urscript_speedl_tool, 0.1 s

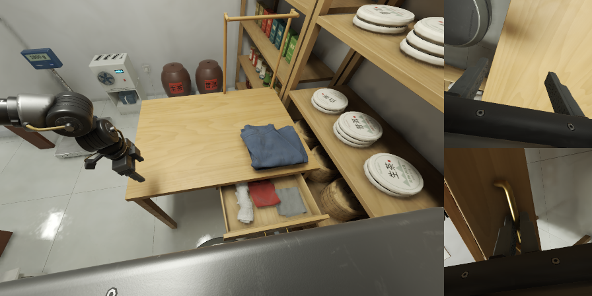R 238 789 100, -12 55 83, 9 84 -54, 8. L -307 543 293, 13 99 5, -31 0 95, 81. Base. Head -9 54. Camera 1503, 0 81 58, 100 0 0

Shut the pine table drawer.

speedl(in_tool([-0.008, -0.020, 0.031, 0.00, 0.00, 0.00]), a=5) # right
rq_move(255) # right
speedl(in_tool([0.000, 0.000, 0.000, 0.00, 0.00, 0.00]), a=5) # left
rq_move(68) # left
set_base([0.000, 0.000, 0.00])
set_head([0.00, 0.00])
